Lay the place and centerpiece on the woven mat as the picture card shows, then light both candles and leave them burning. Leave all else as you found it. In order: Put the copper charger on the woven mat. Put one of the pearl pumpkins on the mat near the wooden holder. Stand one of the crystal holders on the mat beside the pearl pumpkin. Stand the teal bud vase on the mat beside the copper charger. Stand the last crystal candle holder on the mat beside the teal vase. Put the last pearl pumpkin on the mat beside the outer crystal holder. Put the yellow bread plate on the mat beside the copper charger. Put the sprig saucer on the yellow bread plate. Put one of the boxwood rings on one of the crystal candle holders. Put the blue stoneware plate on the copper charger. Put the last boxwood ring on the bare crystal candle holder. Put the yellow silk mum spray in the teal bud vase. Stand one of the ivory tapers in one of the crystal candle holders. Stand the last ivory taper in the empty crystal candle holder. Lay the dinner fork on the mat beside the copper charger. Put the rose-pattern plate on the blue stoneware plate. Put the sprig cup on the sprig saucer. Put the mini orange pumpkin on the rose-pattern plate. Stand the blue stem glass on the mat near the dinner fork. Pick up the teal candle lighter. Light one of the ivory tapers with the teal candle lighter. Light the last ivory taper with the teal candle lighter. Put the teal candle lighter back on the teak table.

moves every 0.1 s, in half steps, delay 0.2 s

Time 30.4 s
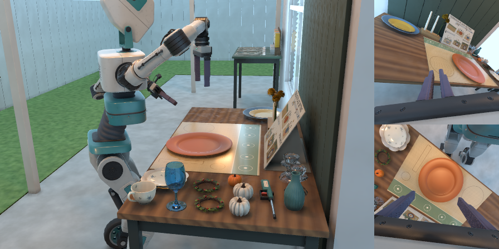C518 R517590677500600500472500596128e492536607 L480644799574539446471445421016e362625805

L474470591526484481500
L471472580526482484500
L466474570525480485500
L463474562525476485500
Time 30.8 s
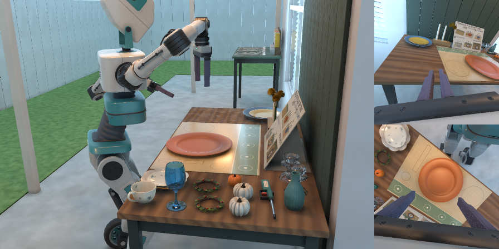C518 R517590677500600500472500596128e492536607 L474636822586537464475470408016e358626800

L460476553522474485500
L459478546521476487500
L459480541521476490500
L461482535518476490500
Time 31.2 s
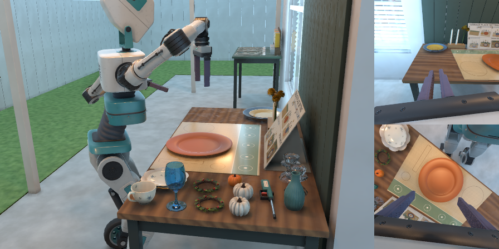C518 R517590677500600500472500596128e492536607 L465631834594532487490489401016e354629788

L469486526513480493500
L479492516508488494500
L490496507
L499498501501498499500
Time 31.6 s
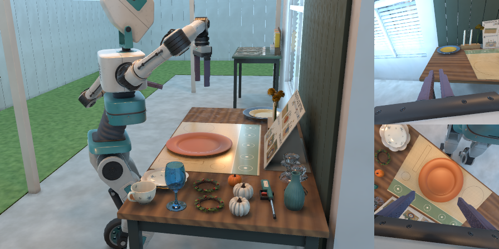C518 R517590677500600500472500596128e492536607 L458628839596527504504500400016e352631777

hold
hold
L500500500
R500502500500502500500
